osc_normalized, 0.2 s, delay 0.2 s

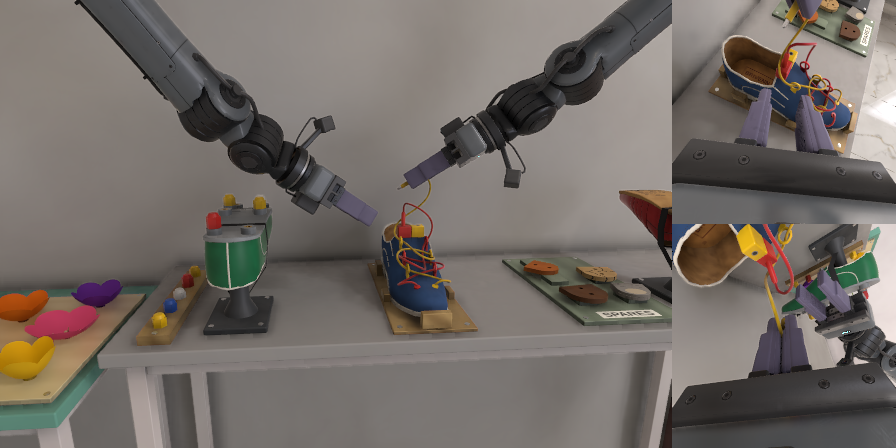R 440 -1 201, 18 82 -55, -93 32 18, 6. L 412 90 149, 24 -78 -58, -96 -29 0, 30. Base. Camera -310 172 311, 97 -5 -24, -6 -100 -2

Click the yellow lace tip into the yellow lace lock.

[-0.006, -0.005, -0.011, -0.162, 0.150, -0.226, 1.00, 0.000, 0.000, 0.000, 0.000, 0.000, 0.000, 0.37, 0.000, 0.000, 0.000]
